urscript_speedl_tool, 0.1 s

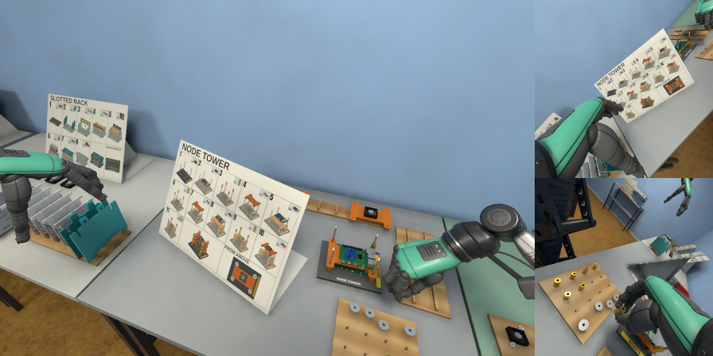R 276 503 282, -7 100 0, -100 -7 0, 3, tips 16 38 124, 24 55 125, 6 55 126, -10 42 58, -21 41 52. L -339 298 306, 0 100 0, -55 0 -84, 96, tips 15 12 123, 21 -106 124, 4 -106 125, -13 -107 122, -28 -104 102. Base. Head 5 34. Camera 611, 0 59 80, 100 0 0

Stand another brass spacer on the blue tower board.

speedl(in_tool([-0.182, 0.031, -0.117, -0.01, 0.03, -0.11]), a=5) # right
rq_move(255) # right
set_thumb([0.000, 0.000, 0.000]) # right
set_index([0.000, 0.000, 0.000]) # right
set_middle([0.000, 0.000, 0.000]) # right
set_ring([0.000, 0.000, 0.000]) # right
set_little([0.000, 0.000, 0.000]) # right
speedl(in_tool([0.000, 0.000, 0.000, 0.00, 0.00, 0.00]), a=5) # left
rq_move(0) # left
set_thumb([0.000, 0.000, 0.000]) # left
set_index([0.000, 0.000, 0.000]) # left
set_middle([0.000, 0.000, 0.000]) # left
set_ring([0.000, 0.000, 0.000]) # left
set_little([0.000, 0.000, 0.000]) # left
set_base([0.000, 0.000, 0.00])
set_head([0.00, 0.00])
